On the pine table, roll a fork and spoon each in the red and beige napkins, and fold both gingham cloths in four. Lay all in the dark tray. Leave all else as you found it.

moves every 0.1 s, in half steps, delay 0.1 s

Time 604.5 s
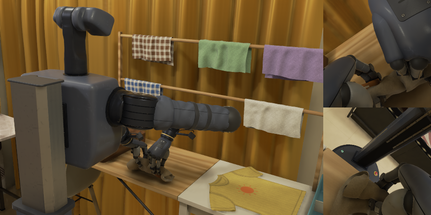C517 R504662553493599511443506418003t516541623i523557625m507561626r490543556l478542551e561588510 L485662567513599498444505417012t516463623i524437625m506436625r490457556l478458551e400614599

R501518498 L501518498e503504497
R502516499 L502516501e502500499
R502514501m499492497 L502516501e499502498
R502512501 L502512499
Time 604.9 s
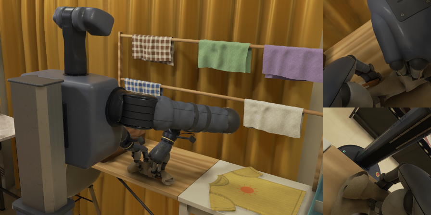C517 R505666553493599511444505417003t516541623i523557625m507561626r490543556l478542551e561590510 L485666567513599498445505417012t516463623i524437625m506436625r490457556l478458551e402615597

R500508500 L500506500
R500504500 L500504500
hold
Ri500497499
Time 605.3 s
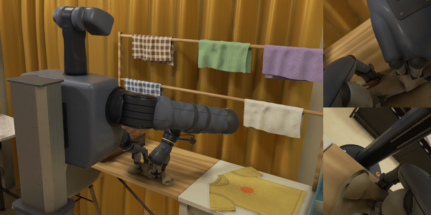C517 R505667553493599511444506417003t515541623i523557625m507561626r490543556l478542551e560590510 L485667567513599498444505417012t516463623i524437625m506436625r490457556l478458551e401616597

hold
hold
hold
Rt500503499i500501500m499496498r500499501l500500501 Lt500496499i499501499m500502499r500501501l500501501
Rt500489501i500510501m500506499r500498504l501498503 Lt500508501i500493500m500494500r500502504l501502503
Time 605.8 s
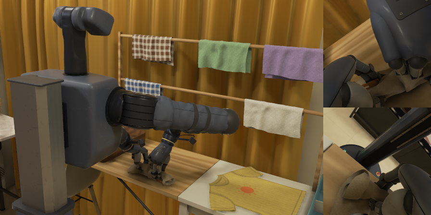C517 R505667553493599511444506417003t515541623i523557625m507561626r490543556l478542551e560590510 L485667567513599498444505417012t516463623i524437625m506436625r490457556l478458551e401616597

Rt500478501i501514501m500514499r500499506l501497505 Lt499518502i500487501m500488501r500501506l501502507
Rt500476501i500518501m500515500r500498508l501498506 Lt499520501i500487501m500487501r500502508l501502507
Rm500511500 Lt500514500m500492500r500501506
Rt500493500l500500503 Lt500506500i500497500m500497500
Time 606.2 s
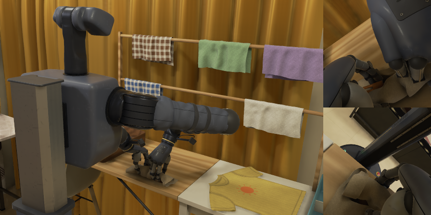C517 R505668553493599511444506417038t515521624i524573626m506575625r490541563l479539557e560590510 L485667566513599498444505417041t515480625i523425626m506424625r490459563l479461558e401616597

Rm500501500 Lr500500502l500500501
Rr500500501l500500501
hold
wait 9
R500494500 L500492500
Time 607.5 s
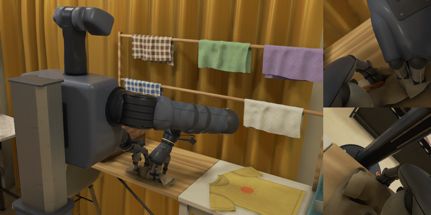C517 R505667553493599511444506417045t515517624i523577626m506577625r490540566l479539559e560590510 L485667567513599498444505417046t515484625i523423626m506423625r490460566l478461559e401616597

R500484500 L500484500
R500474500 L501474502
R501466502 L501466502
R501466502 L500466500
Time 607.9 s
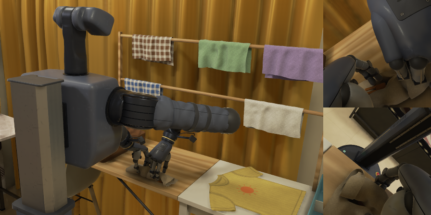C517 R505664553493599511444506417045t515517624i523577626m506577625r490540566l479539559e561589510 L485664567513599498444505417046t515484625i523423626m506423625r490460566l478461559e402615597

R501470502t500503500i500496500m500497500 L501470502t500497500i500503500m500503500
R504478501498502501500t500505500i500494500m500495500 L501478502500502500500t500494500i500506500m500505500e501484510
R508484500498508501500i500494500m500495500 L498484507500506500500m500505500
R516488499498516501500t500504500i500495500m500495500 L493488512498510501500t500495500i500505500m500505500
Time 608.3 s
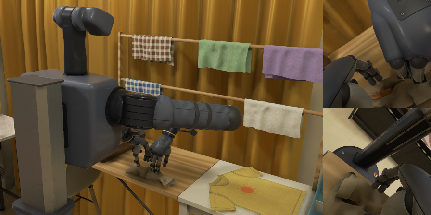C517 R506658553493599511444505417040t515519624i523574626m506575625r490540566l479539559e562586509 L486658567513599498444505417041t515481625i523426626m506426625r490460566l478461559e402612599

R524488497498522501500t500504500 L490488516498514501500t500497499m500501499
R530490495498526501500i500497499m500498499r500500499 L488488516498518501500t500499500m500502500
R531490493496530499500t499500500i500500499m500499500r499500500e514488464 L487490519497520503500t500497500i500502500
R534492494496532501500t499501500e514488462 L485492519497522503500t500500501i500500499m500501501
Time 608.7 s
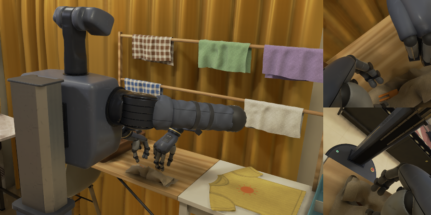C517 R511655552494599511431504427031t516523624i523569626m506570625r490540566l479539559e564585503 L484655570512599495436504424032t515476624i523431626m506429625r490460566l478461559e397608602

R536492493496532501500i500501500 L484492522498522501500t500499500m500501500
R532494495496530501500t500501500 L485494519499520502500i500499500
R527494494496528501500 L486496517497518503500
R521496494498520501500 L491496513498514501500
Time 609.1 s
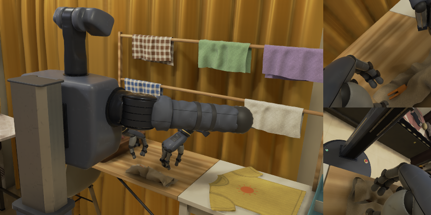C517 R518653551496600509416501446030t515524624i523569625m506569625r490540566l479539559e567583494 L480653574509599492424502435030t515476625i523431625m506431625r490460566l478461559e388602605

R514498498500512500500 L494496508500508500500
R506500500500506500500
R502500499
L500500500
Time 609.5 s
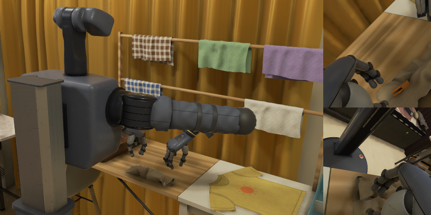C517 R522653550496600508410500456030t515524624i523569625m506569625r490540566l479539559e568583490 L479653576507599491420500441030t515475624i523431625m506431625r490460566l478461559e384600606

R500500500500500500500
Rt500499500i500501501m500501500
R498500501500502500500 L500502500
R498502501500506500500i500501500
R498504501498510501500 L503502497
R498504501498514501500 L505504496501498502500
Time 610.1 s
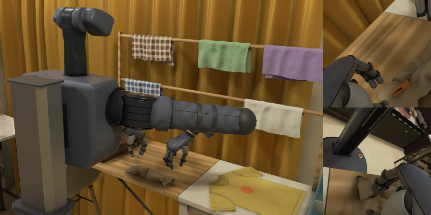C517 R522653550497600508409500458032t515523624i523570626m506570625r490540566l479539559e568583490 L479653576507599491420500440030t515475624i523431625m506431625r490460566l478461559e384600606

R497506503499520498500 L505506496502496501500e516500499
R497508503499524498500 L507506496502496501500
R497508503498526501500 L507506494503496503500
R495508506498528501500 L508508493503496503500
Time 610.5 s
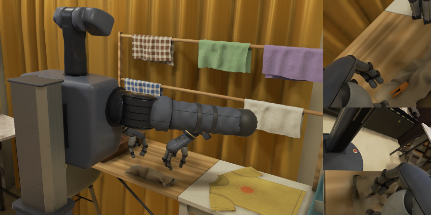C517 R521655551498600507404500471032t515523624i523570625m506570625r490540566l479539559e568584488 L480654576507599492421500439030t515475624i523431625m506431625r490460566l478461559e387600606

R495510506498532499500 L509510495503496503500
R495512506498534499500e502498485 L510510493502494501500
R495512506498534501500e502496485 L510510491502494501500
R495512506498534501500e502498485 L510510493503494503500
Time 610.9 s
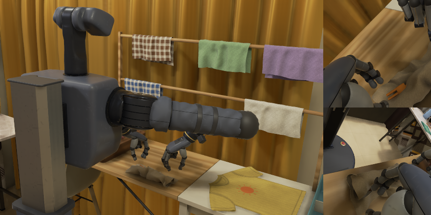C517 R520657552500600505400500495032t515523624i523570625m506570625r490540566l479539559e568584484 L482656574505600494423500436030t515475624i523431625m506431625r490460566l478461559e392603605

R495512504496534501500 L510510493505494503500
R495510506498534501500 L510510493505496503500
R495512504498534501500 L508510493503496503500
R495510504498532501500 L508508493503494503500
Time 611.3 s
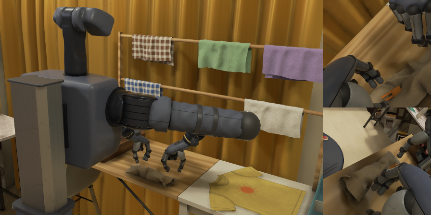C517 R519660553501600503402500521032t515523624i523570625m506570625r490540566l479539559e569584481 L484658573503600497426500433030t515475624i523431625m506431625r490460566l478461559e397605604

R495508506498528501500 L508508493
R495508506498526501500 L509508495502496501500
R497508503498522501500 L507506496
R496506501501518502500 L505504496501498502500
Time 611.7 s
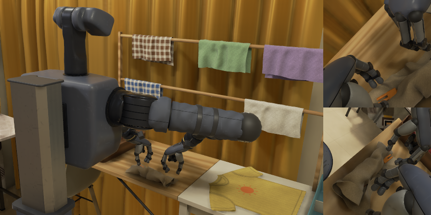C517 R518662554501600501410500543032t515523624i523570625m506570625r490540566l479539559e569584479 L486660571501600499428500430030t515475624i523431625m506431625r490460566l478461559e402607602

R498504501500514500500 L503504497501498502500
R500504500500508500500
R501502502500504500500
L500500500
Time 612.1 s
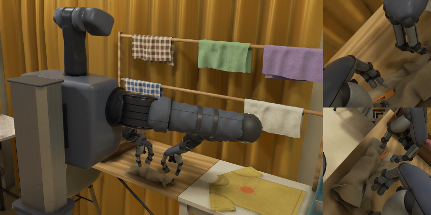C517 R518663555500600500415500552032t515523624i523570625m506570625r490540566l479539559e569584478 L487661571500600500429500429030t515475624i523431625m506431625r490460566l478461559e403607601

hold
hold
R498504501 L500502500t500498500i500501500
R498510499 L500506500t500494499i500503499m500503499r500500499l501500499
R499516498e500500506 L498512501t500497500i500501500m500501500r500500499l501500500
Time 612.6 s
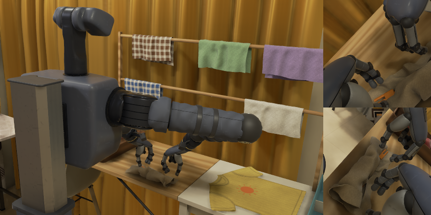C517 R518663555500600500415500553032t515523624i523570625m506570625r490540566l479539559e569585478 L487661571500600500429500429030t515475624i523431625m506431625r490460566l478461559e403607601

R501520498 L496514501t500494498i500503499m500503499l500499499
R499522498 L496516501t500502501i500500501m500500501r500500501l500500501
R497522497 L498516501
R499518498 L498512501t500504501
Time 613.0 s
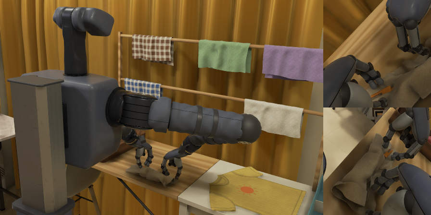C517 R518668554500600500415500553032t515523624i523570625m506570625r490540566l479539559e569586479 L487664571500600500429500429022t515470623i523434625m506433625r490460565l479461559e403609601

R499514498 L498508501
Le502496501
hold
Rt501501500
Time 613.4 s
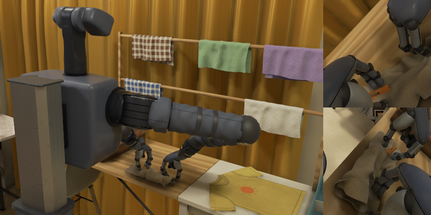C517 R517670554500600500415500553032t514523624i523570625m506570625r490540566l479539559e568587479 L486666571500600500429500429026t515474624i524433626m506432626r490460566l479461560e402609601

hold
Rm500501500
Rt501503500m500499500 Lt500497499i500503499m500502499
Rt501510498i500497500m500496499r500500498l500500499 L500500500t500492499i500505499m500504499r500500498l500499499
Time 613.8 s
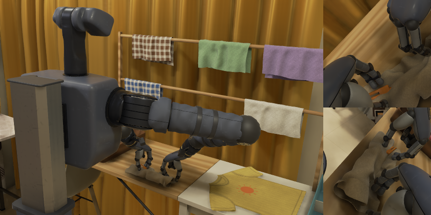C517 R517670554500600500415500553032t514523624i523570625m506570625r490540566l479539559e568587479 L486666571500600500429500429026t515474624i524433626m506432626r490460566l479461560e403609601

Rt502516496i500494499m500493498r500500497l501500497 Lt500497499i500503499m500502499r500500499l500499500
Rt502518495i499492498m500492497 Lt500493499i500504499m500503499r500500498l500500499
Rt501511497m500494498r500500497l501501497 Lt500503501i500498501m500499501r500500501l500500501
Rt500501500i500498500m500498500r500500497l501501497 Li500498501m500499501
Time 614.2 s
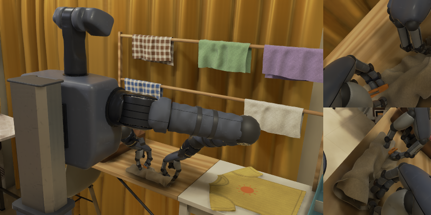C517 R517670554500600500415500553010t516538621i523564624m506563623r490540563l479539557e568587479 L486666571500600500429500429016t515468623i524438625m506436624r490460565l478461559e403609601

Rt499498502i500499501 Lt500502501i500499501m500501501
Rt499499501i500499501m500499501r500501497l500500498 Lt500495499i500503499m500503499r500500499l501500499
Rt500502500i500498500m500498500r500501497l500500498 Lt500497500i500503500m500503500r500500501l501500500
Rt500505499i500497500m500496500l500500498 Lt500496499i500503499m500502499r500500499
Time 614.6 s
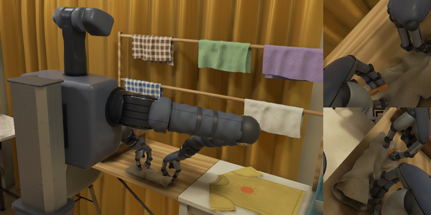C517 R517670554500600500415500553008t516538622i523562624m506561623r490540560l479540554e568587479 L486666571500600500429500429017t515468624i524437625m506437625r490460566l479461559e403609601

Rt500502500i500498500m500498500r500501497l500501498 Lt500500501i500501500m500502500r500500501
Rt500498501 Lt500496499i500502499m500502499r500500499l500500499
Rt500495502i500500501m500501501r500501499 Lt501490497i499504499m500505498r500500497l500500497
Rt500495502i501501501l500500501 Lt501486495i499507498m499507497
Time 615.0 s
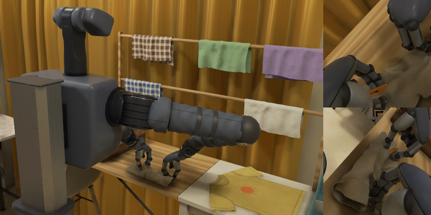C517 R517670554500600500415500553004t516540622i523560624m506559623r490541557l478541552e568587479 L486666571500600500429500429012t515466624i524439625m506439625r490460566l479461559e403609601

Rm500502501r500500501 Lt501488496r500500497
Rt499497501r500500502l500500502 Lt501490496r500500497l501500498
Rt499497501i500500501m500501501r500498509l501498507 Li499504499l501499498
Rt500502500m500499500r500499508 Lt501490497i499505499m500505499r500500497l501499498
